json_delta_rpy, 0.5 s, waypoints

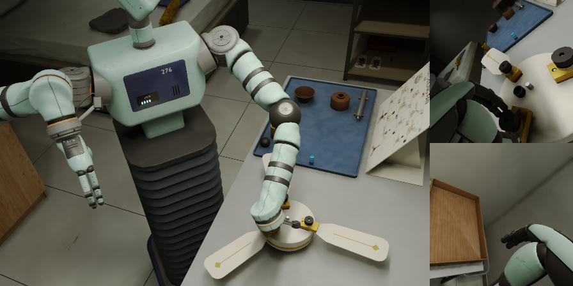R 472 -241 1336, 0 0 -100, 100 0 0, 81, tips 13 -10 103, 18 89 104, 3 90 105. L 435 183 901, 0 0 -100, 92 -40 0, 35, tips 13 -16 104, 18 -63 106, 3 -63 105. Base. Camera 1104 -167 1938, -71 22 -67, 38 92 -10

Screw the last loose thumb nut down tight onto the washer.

{"right": {"position": {"x": -0.3, "y": 0.8, "z": 0.3}, "rotation": {"roll": -0.1, "pitch": 0.0, "yaw": 0.0}}, "left": {"position": {"x": -0.1, "y": 1.5, "z": 0.2}, "rotation": {"roll": 0.1, "pitch": -0.3, "yaw": 62.4}, "grip": 0.32, "thumb": {"thumb_x": 0.0, "thumb_y": -4.0, "thumb_z": 0.0}, "index": {"index_x": 0.0, "index_y": 6.0, "index_z": 0.0}, "middle": {"middle_x": 0.0, "middle_y": 5.2, "middle_z": 0.0}}}
